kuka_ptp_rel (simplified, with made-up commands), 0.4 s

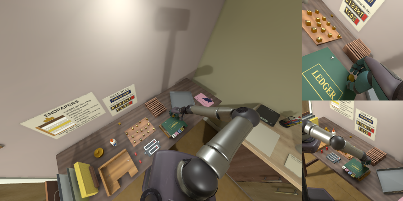R joints 38 84 44 89 -26 17 -71, 543 65 87, 0 -1 -100, 39 92 -1, 27, tips 15 26 124, 21 69 125, 4 68 125, -13 68 122, -28 70 109. Torso joints 895. Base. Camera 16 169 974, 60 14 -79, 22 -97 0

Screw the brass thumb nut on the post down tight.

PTP_REL {A1 -0.26, A2 1.99, A3 1.98, A4 -3.69, A5 -1.32, A6 7.21, A7 -5.77}
GRIP(19.0)
SET_thumb({thumb_x 0.2, thumb_y -1.7, thumb_z 0.0})
SET_index({index_x 0.0, index_y -3.9, index_z 1.0})
SET_middle({middle_x 0.0, middle_y -5.3, middle_z 0.0})
SET_ring({ring_x 0.0, ring_y -5.3, ring_z 0.0})
SET_little({little_x 0.3, little_y -5.3, little_z 0.0})
SET_torso({t1 -0.9})
